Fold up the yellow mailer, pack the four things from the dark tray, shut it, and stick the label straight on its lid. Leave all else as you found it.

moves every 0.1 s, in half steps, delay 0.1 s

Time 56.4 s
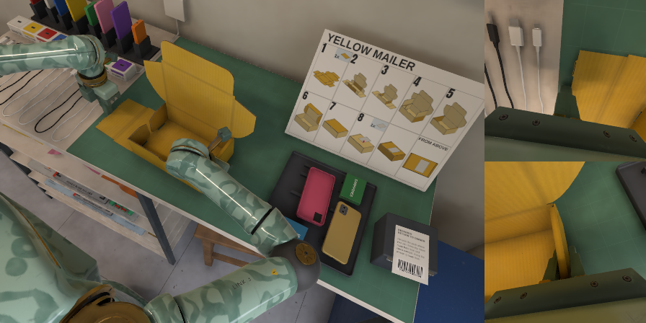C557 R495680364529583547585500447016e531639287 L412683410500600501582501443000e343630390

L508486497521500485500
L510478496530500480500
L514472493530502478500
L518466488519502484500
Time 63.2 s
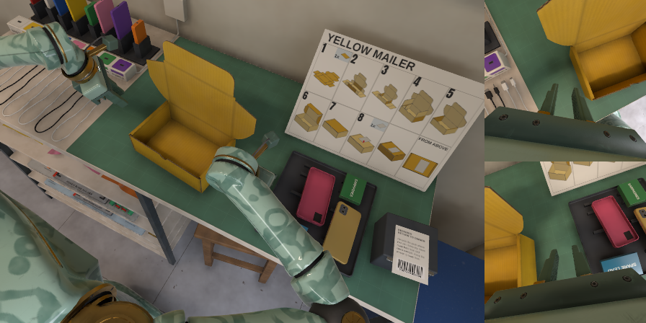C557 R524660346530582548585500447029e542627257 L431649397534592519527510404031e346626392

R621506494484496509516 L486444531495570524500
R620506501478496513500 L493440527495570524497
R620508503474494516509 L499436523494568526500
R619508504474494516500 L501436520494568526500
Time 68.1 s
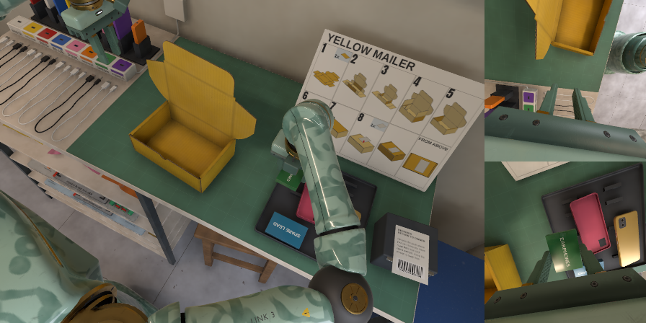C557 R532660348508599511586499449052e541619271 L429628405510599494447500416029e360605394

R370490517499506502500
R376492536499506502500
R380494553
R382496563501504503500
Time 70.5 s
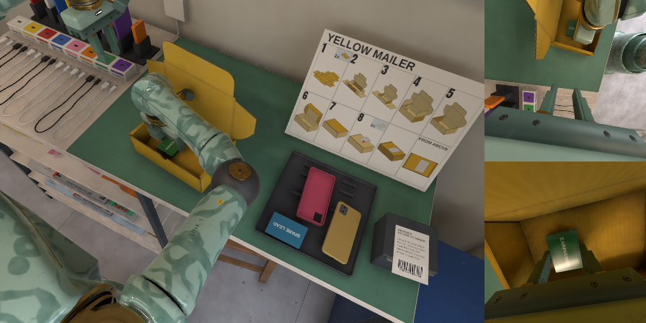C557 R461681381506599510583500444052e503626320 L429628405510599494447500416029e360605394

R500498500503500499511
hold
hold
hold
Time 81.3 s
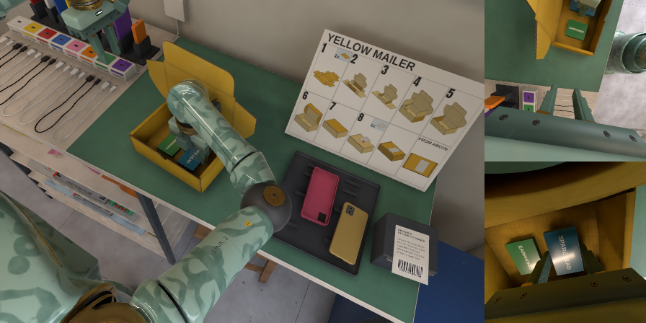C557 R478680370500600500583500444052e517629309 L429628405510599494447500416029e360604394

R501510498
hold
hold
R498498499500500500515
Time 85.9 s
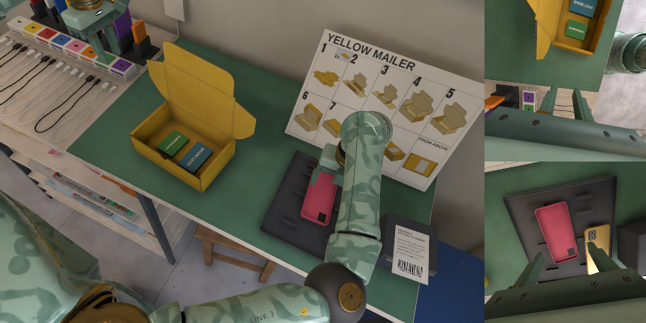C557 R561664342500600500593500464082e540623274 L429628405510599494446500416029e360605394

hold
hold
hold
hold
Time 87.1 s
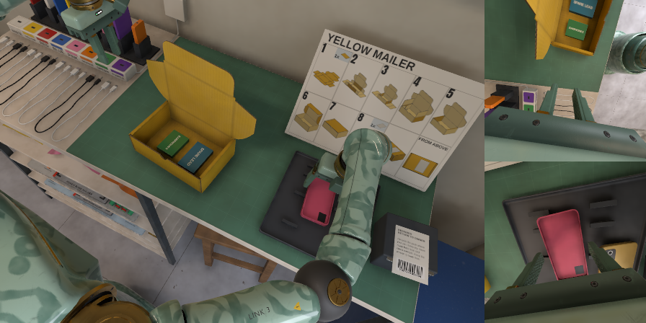C557 R562679345487599508592515465085e538631275 L429628405510599494447500416029e360605394

R497512501
hold
hold
hold
R499500497500500500476
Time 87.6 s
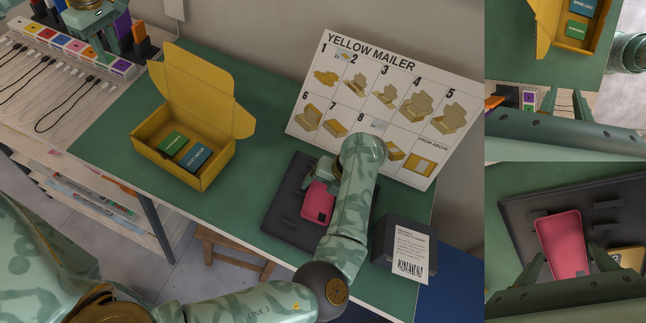C557 R562680345487599508592515465085e538632275 L429628405510599494447500416029e360605394

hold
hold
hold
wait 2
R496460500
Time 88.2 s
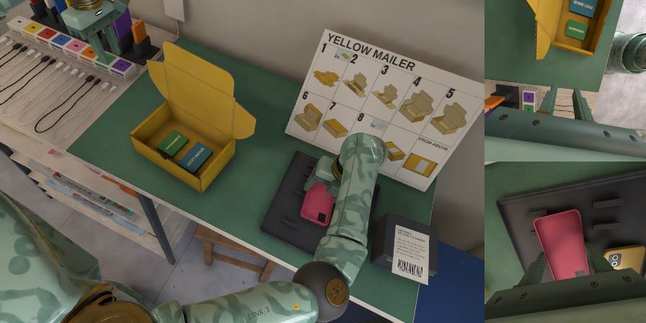C557 R562681345487599508592515465072e538632275 L429628405510599494447500416029e360605394

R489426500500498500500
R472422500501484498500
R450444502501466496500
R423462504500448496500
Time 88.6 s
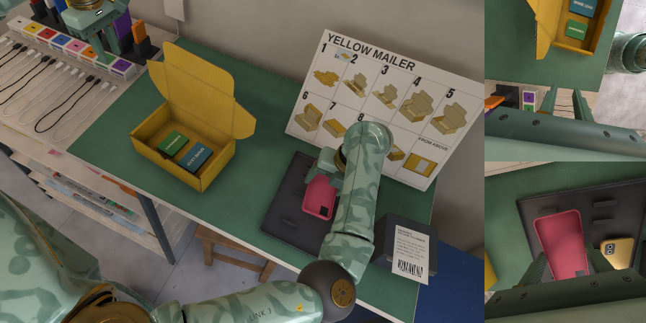C557 R557668345488599508595514473073e539627274 L429628405510599494447500416029e360605394

R400470503499436493500
R384474503500430494500
R379476506500430494500
R377478511499428493500
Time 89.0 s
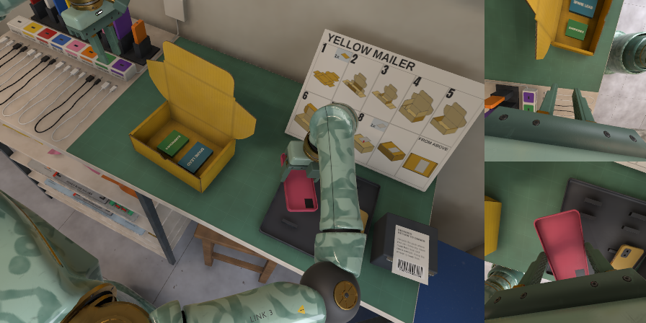C557 R536662346491600504598508518072e539626274 L429628405510599494446500416029e360605394

R376480519499428493500
R381486534500430494500e473502569
R384492548500430494500e460508583
R389496557500440494500e451506590
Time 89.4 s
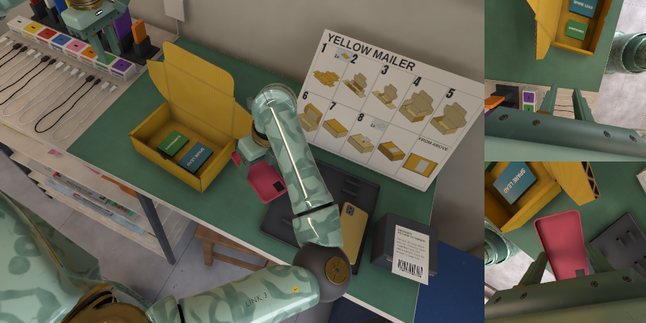C557 R511659351497600500577502564072e534625288 L429628405510599494447500416029e360605394

R392496560500454494500e443502589
R391496562501476496500e436498584
R394496561503492499500e432494578
R399498559e429496571
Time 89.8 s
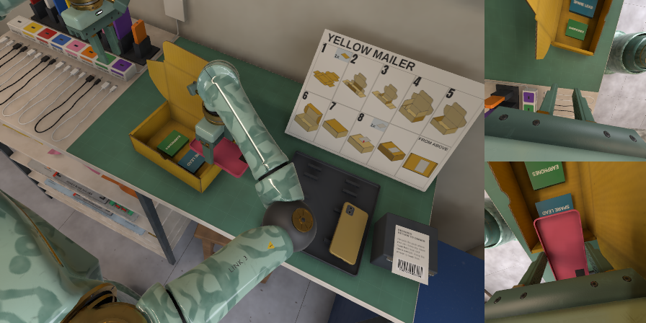C557 R488658364500600499556500583072e521624307 L429628405510599494446500416029e360604394

R410502552e431500561
R430516541
R450534529
R470550516
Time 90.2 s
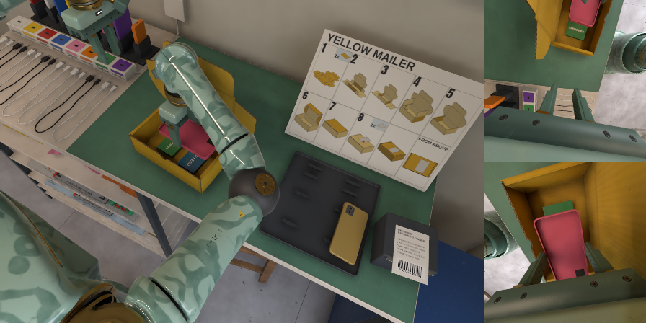C557 R471661375500600500555500583072e508626317 L429628405510599494447500416029e360605394

R486562507
R497566501
R498560499
R501540498e492536493
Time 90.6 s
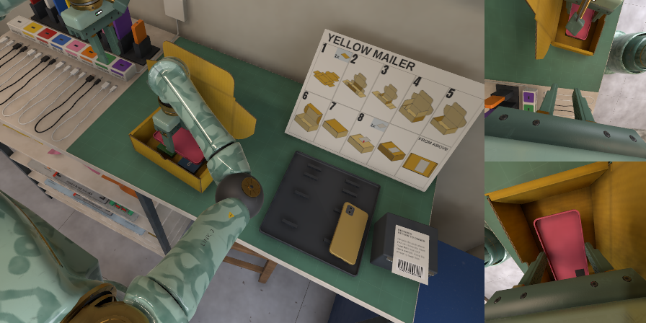C557 R468674377500600500556500583072e505636316 L429628405510599494446500416029e360605394

R499520497e493522495
R499512497
R500510500
R500508500500500500500
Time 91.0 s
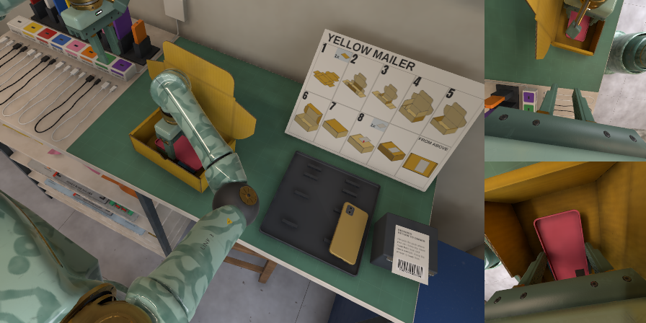C557 R468678377500600500556500583072e504639316 L429628405510599494447500416029e360604394

hold
hold
R500502500502500501514
R500500500502500501511
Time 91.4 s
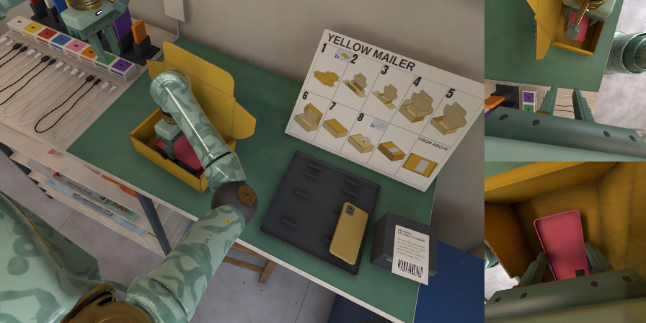C557 R468678377500600499556501583077e504639316 L429628405510599494447500416029e360605394

hold
R501498498
hold
hold
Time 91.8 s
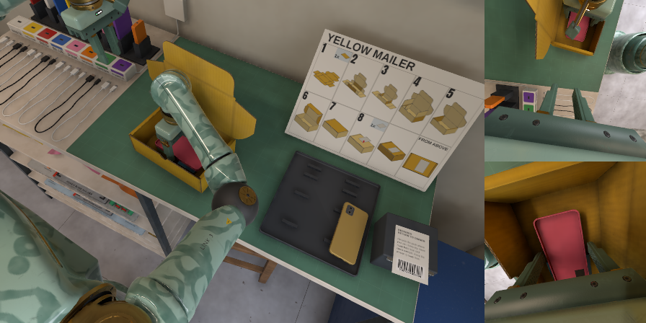C557 R468679377500600500556500583083e504639315 L429628405510599494447500416029e360605394

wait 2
R500450500
R503404499
R513400490
R525428480
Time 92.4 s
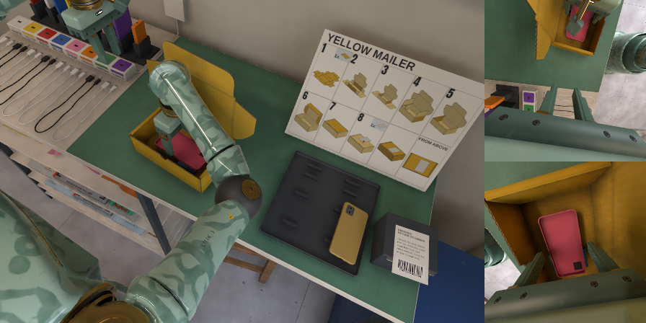C557 R469666376500600500556500583083e507628317 L429628405510599494447500416029e360604394

R553458465e550474472
R576478451500502500500e565494451
R594492436500504500500e577502432
R604498428500512500490e578502417
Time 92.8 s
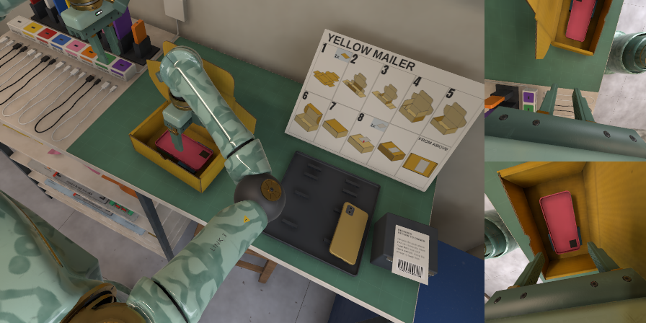C557 R481658368500600501556499583083e520625307 L429628405510599494446500416029e360605394

R610504425498532499500e576498407
R613504427497552501483e568492405
R617504433497562501500e559490405
R621502440498566499483e546488411
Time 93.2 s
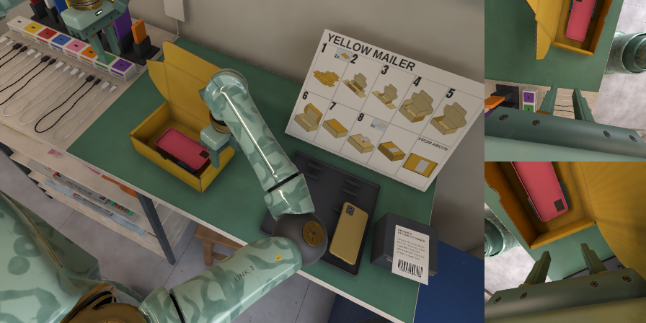C557 R504659353500600501576500565056e535625287 L429628405510599494447500415029e360605394

R622500448498566499500e534488419
R623502450500566500484
R622506448501564498500
R622508443499564497485
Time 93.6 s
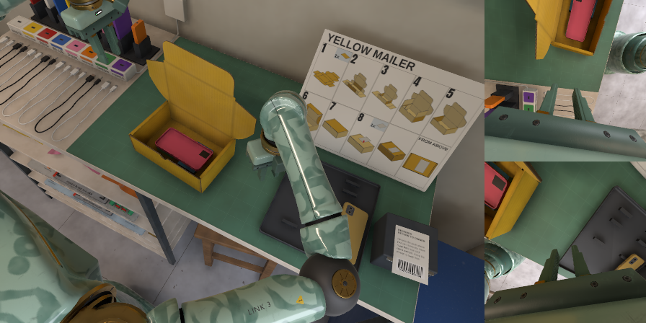C557 R530660342499600501598501522023e541622270 L429628405510599494447500416029e360605394

R619508440498564499500
R619508440500564500494
R614514442501560498500
R604520445501554498500
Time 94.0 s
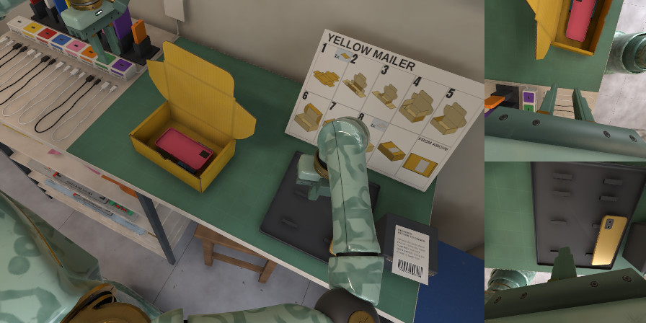C557 R556662330499600500597501475000e543621259 L429628405510599494447500416029e360605394

R581528453499534497500
R557530465
R529520481
hold
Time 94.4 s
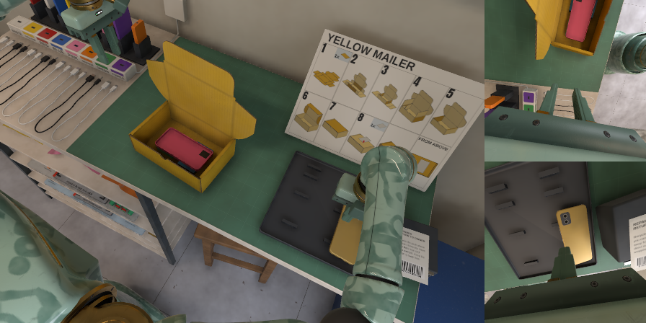C557 R571668321500600500589500455000e543623255 L429628405510599494447500416029e360605394

hold
R497498501500500500500
R498500499
hold
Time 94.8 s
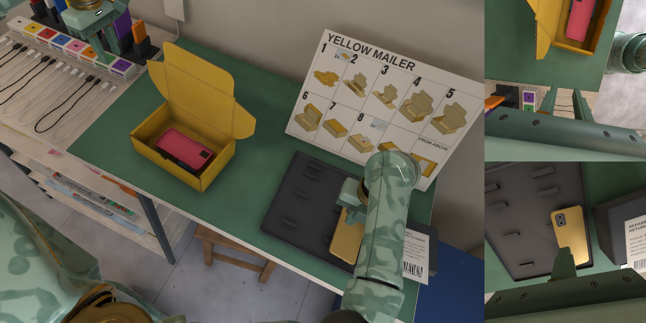C557 R572668321500600500590500456000e543623255 L429628405510599494447500416029e360605394

R498502499
R498516499
R500534500
R500538500
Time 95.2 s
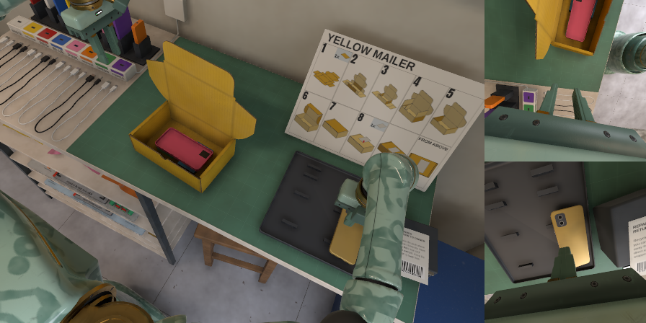C557 R572672321500600500590500456000e543624255 L429628405510599494447500416029e360605394

R500532500
R498522499
R498516499
R498512499
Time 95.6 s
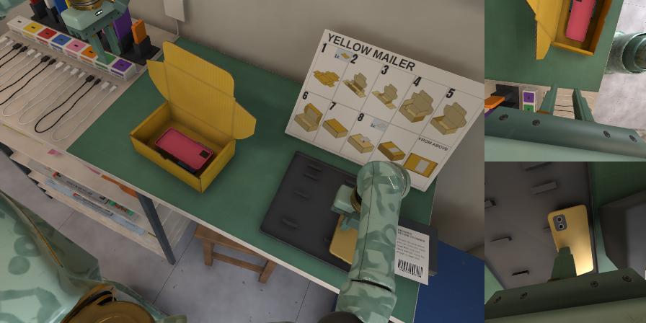C557 R572678321500600500590500456000e542627255 L429628405510599494447500416029e360605394

R500510500
R501508498
hold
hold
R498504499
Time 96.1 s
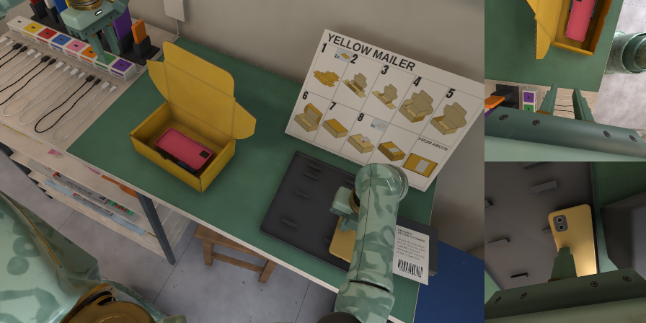C557 R572679321500600500590500456000e542627255 L429628405510599494447500416029e360605394

R493502501
R488502504
R484502507
R484502509
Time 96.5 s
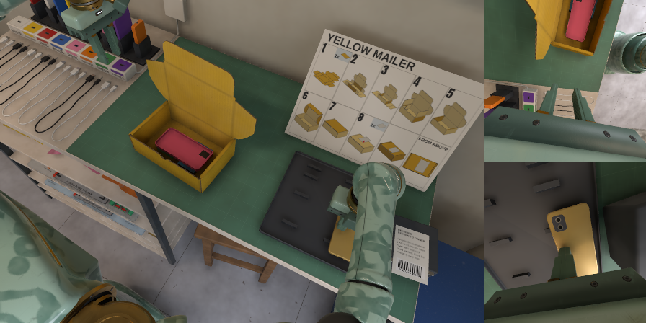C557 R570679322500600500590500456000e542627255 L429628405510599494446500416029e360605394

R482502508
R482502508
R484502507
R490502504
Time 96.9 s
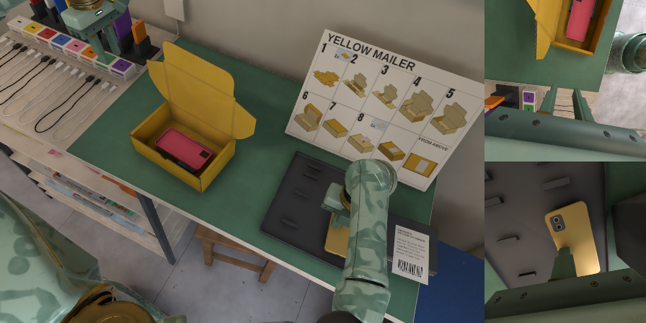C557 R566679324500600500589500455000e542627255 L429628405510599494446500416029e360605394

hold
hold
R501482498500500500527
R504462495500500500540
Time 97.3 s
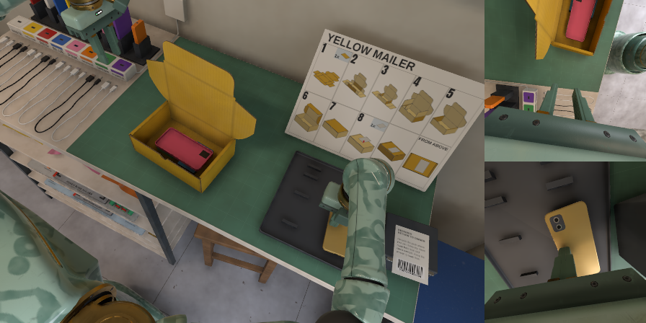C557 R566678324500600500590500456015e542627256 L429628405510599494447500416029e360605394

R516452491500500500540
R525460486500500500539
R519476490
hold
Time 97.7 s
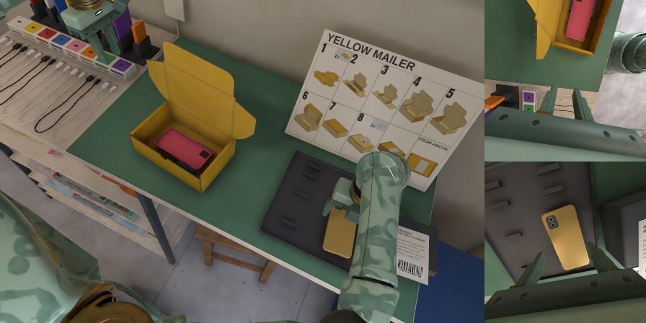C557 R570670322500600500590500455079e543624255 L429628405510599494447500416029e360605394

hold
hold
hold
R503516499500494500500
R506532500500488500500
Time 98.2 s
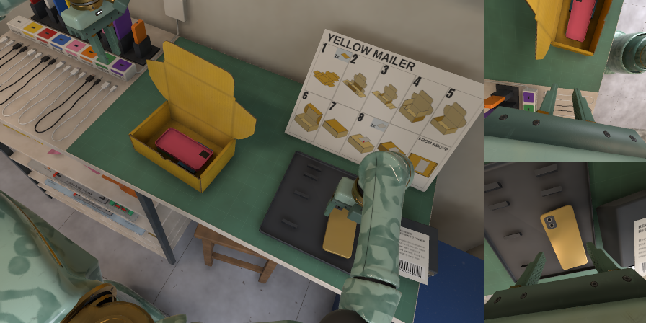C557 R570671322500600500590500457079e543624255 L429628405510599494447500416029e360605394

R506538502500486500500
R504536501500486500500
R500528500
R498520499
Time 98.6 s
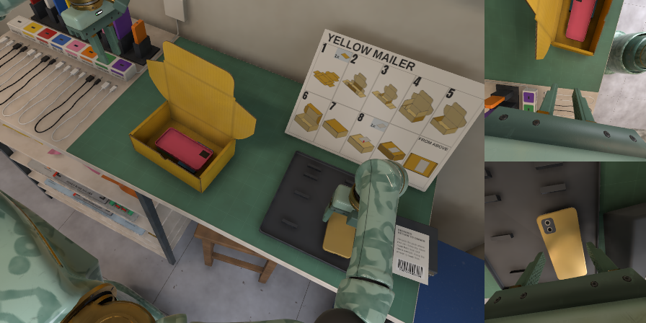C557 R571679323500600500594500465079e542628256 L429628405510599494447500416029e360605394

R499512497501500498500
R498504499501500498477
hold
R500498500
